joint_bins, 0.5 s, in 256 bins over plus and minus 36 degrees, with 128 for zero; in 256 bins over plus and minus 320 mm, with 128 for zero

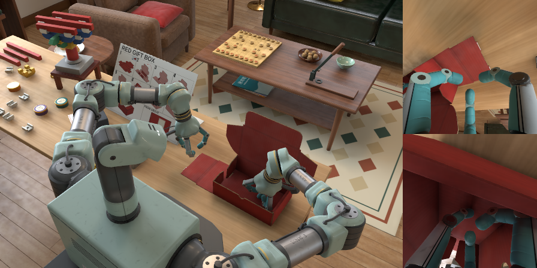R joints 80 26 -95 91 -121 77 54, 542 -56 758, 10 25 -96, -98 18 -6, 10, tips 0 1 146, 16 10 108, -16 10 109. L joints 88 49 -95 98 -108 84 115, 521 221 828, 5 -26 -96, -2 96 -27, 31, tips 0 26 132, 20 -11 130, -19 -11 130. Torso joints 274. Base. Camera -249 -412 1806, 59 46 -67, 62 -79 0

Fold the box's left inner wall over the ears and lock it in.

128 128 128 128 128 128 128 33 128 128 128 128 128 128 128 128 128 127 125 127 120 132 130 120 71 128 128 128 128 128 128 128 128 128 128 128 128 128
